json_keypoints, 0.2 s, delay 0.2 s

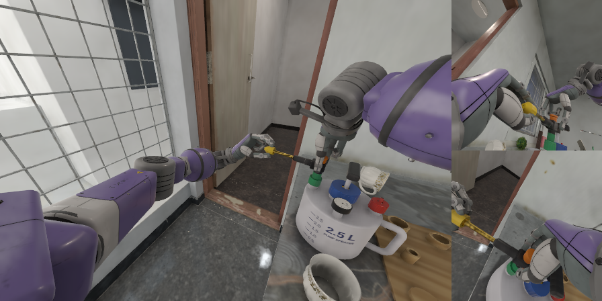R 629 91 219, 0 0 -100, 100 1 0, 35, tips 15 22 124, 24 73 125, 6 72 125, -10 40 66. L 631 241 210, -2 -100 2, -62 -1 -79, 18, tips 15 -30 124, 23 -63 126, 7 -63 125, -10 -43 56. Base. Head 40 28. Camera 192 59 448, 68 57 -47, 64 -76 0
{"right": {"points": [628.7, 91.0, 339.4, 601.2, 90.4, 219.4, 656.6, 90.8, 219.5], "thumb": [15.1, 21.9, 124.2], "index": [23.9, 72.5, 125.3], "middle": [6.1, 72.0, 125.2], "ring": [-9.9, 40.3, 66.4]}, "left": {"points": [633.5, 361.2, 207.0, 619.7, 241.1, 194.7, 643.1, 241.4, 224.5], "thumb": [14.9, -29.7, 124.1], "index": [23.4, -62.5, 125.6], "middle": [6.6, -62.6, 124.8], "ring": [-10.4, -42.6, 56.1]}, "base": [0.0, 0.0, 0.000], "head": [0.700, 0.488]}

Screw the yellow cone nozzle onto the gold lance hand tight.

{"right": {"points": [628.6, 90.9, 339.4, 601.0, 90.3, 219.4, 656.6, 90.7, 219.4], "thumb": [15.4, 20.9, 124.3], "index": [24.4, 72.2, 125.3], "ring": [-9.9, 40.3, 66.5]}, "left": {"points": [634.1, 360.5, 206.9, 618.8, 240.4, 192.8, 645.3, 240.6, 226.4], "thumb": [15.2, -27.1, 124.0], "index": [23.6, -66.0, 125.3], "middle": [6.6, -66.0, 124.5], "ring": [-10.4, -41.5, 57.9]}, "base": [0.1, -0.2, 0.000]}
